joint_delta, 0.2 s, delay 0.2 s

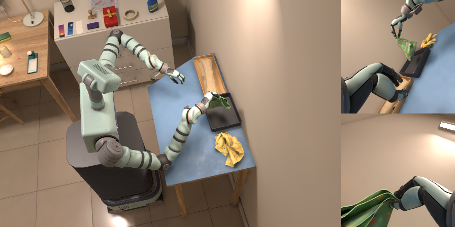R joints 52 11 -15 98 32 -53 14, 647 -2 234, 71 32 -63, 47 44 76, 1, tips 13 28 106, 19 43 106, 2 41 107. L joints 45 87 -43 132 51 -42 65, 487 218 133, 33 -18 -93, -82 44 -38, 20, tips 13 -23 105, 18 -56 105, 3 -55 105. Torso joints 223. Base. Camera 353 -902 1616, 2 53 -85, 98 -19 -9

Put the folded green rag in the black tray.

R549470459407339536618499t501517495i498490496m501494496 L500500500500500500500499t500500500i500500500m500500500 B500500500
